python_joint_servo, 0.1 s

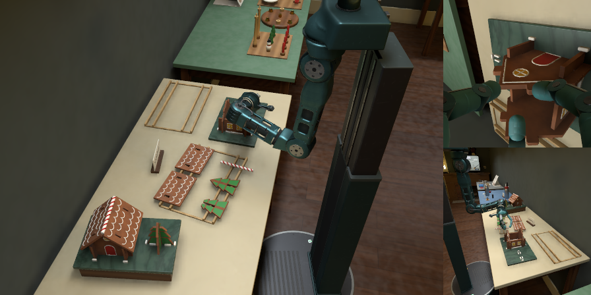R joints 28 -3 109 -79 -93 -78, 267 -330 157, -5 -70 -71, 67 51 -54, 38, tips 0 -28 153, 23 13 153, -23 14 153. Torso joints 812. Base. Camera 374 1147 1284, 0 -74 -68, -100 0 0
arm.servo_j([0.496, -0.050, 1.900, -1.380, -1.626, -1.370])
arm.gripper.move(0.038)
arm.move_thumb(0.000, -0.028, 0.153)
arm.move_index(0.023, 0.013, 0.153)
arm.move_middle(-0.023, 0.014, 0.153)
torso.move(0.812)
base.move(0.000, 0.000, 0.000)

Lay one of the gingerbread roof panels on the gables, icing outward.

arm.servo_j([0.434, -0.038, 1.947, -1.333, -1.717, -1.279])
arm.gripper.move(0.070)
arm.move_thumb(0.000, -0.045, 0.153)
arm.move_index(0.039, 0.023, 0.153)
arm.move_middle(-0.039, 0.023, 0.153)
